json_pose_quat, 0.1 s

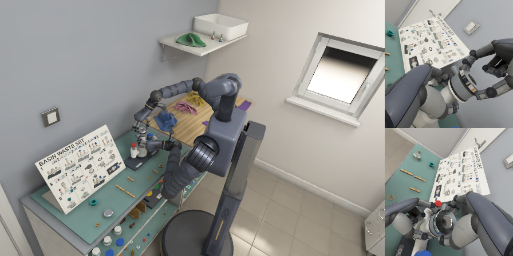R 523 -49 246, 0 0 -100, 39 92 0, 51, tips 14 14 124, 24 79 125, 6 79 125, -10 41 57, -21 40 52. L 517 -47 185, 94 -34 -9, -34 -94 0, 36, tips 15 -22 124, 24 -73 125, 6 -73 125, -10 -43 56, -22 -42 51. Base. Camera -96 983 1131, 23 -79 -57, -92 -37 14
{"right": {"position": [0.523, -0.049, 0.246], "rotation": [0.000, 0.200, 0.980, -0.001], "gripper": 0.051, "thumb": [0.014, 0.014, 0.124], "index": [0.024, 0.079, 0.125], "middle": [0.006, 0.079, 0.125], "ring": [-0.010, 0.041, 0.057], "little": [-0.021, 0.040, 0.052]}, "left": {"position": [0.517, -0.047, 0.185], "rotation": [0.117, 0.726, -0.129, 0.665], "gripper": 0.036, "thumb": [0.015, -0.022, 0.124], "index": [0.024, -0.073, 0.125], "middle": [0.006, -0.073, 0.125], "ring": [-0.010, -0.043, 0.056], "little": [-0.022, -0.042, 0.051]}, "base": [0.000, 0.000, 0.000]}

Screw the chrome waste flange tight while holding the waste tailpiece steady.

{"right": {"position": [0.524, -0.049, 0.246], "rotation": [0.000, 0.351, 0.937, -0.001], "gripper": 0.036, "thumb": [0.016, 0.031, 0.122], "index": [0.023, 0.070, 0.124], "middle": [0.006, 0.069, 0.123], "ring": [-0.010, 0.042, 0.057], "little": [-0.021, 0.041, 0.051]}, "left": {"position": [0.517, -0.046, 0.185], "rotation": [0.116, 0.727, -0.128, 0.665], "gripper": 0.022, "thumb": [0.016, -0.039, 0.121], "index": [0.023, -0.064, 0.123], "middle": [0.006, -0.065, 0.123], "ring": [-0.011, -0.042, 0.056], "little": [-0.021, -0.041, 0.052]}}
